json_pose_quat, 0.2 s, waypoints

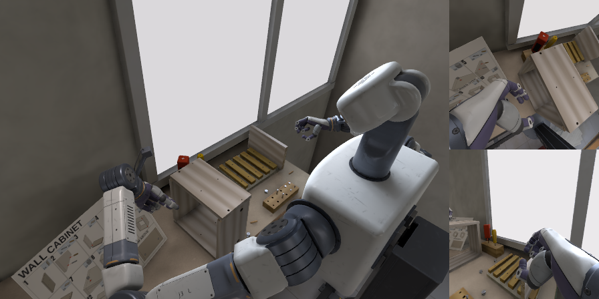R 467 -452 228, 20 76 -62, 86 17 49, 6, tips 17 32 106, 18 62 107, 6 43 74, -10 40 66, -22 39 59. L 475 216 286, -59 -52 -62, -78 16 61, 36, tips 15 -21 124, 24 -73 126, 7 -73 125, -10 -40 66, -22 -39 59. Base. Camera -71 545 1031, 54 -55 -64, -69 -73 4
{"right": {"position": [0.467, -0.452, 0.228], "rotation": [0.138, -0.492, -0.752, -0.416], "gripper": 0.006, "thumb": [0.017, 0.032, 0.106], "index": [0.018, 0.062, 0.107], "middle": [0.006, 0.043, 0.074], "ring": [-0.010, 0.040, 0.066], "little": [-0.022, 0.039, 0.059]}, "left": {"position": [0.475, 0.216, 0.286], "rotation": [0.436, 0.647, -0.625, -0.034], "gripper": 0.036, "thumb": [0.015, -0.021, 0.124], "index": [0.024, -0.073, 0.126], "middle": [0.007, -0.073, 0.125], "ring": [-0.010, -0.040, 0.066], "little": [-0.022, -0.039, 0.059]}, "base": [0.000, 0.000, 0.000]}

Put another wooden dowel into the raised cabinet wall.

{"right": {"position": [0.466, -0.470, 0.176], "rotation": [0.153, -0.554, -0.738, -0.353], "gripper": 0.007, "index": [0.017, 0.063, 0.107], "little": [-0.021, 0.039, 0.060]}, "left": {"position": [0.477, 0.208, 0.281], "rotation": [0.487, 0.673, -0.556, -0.039], "little": [-0.021, -0.039, 0.059]}}
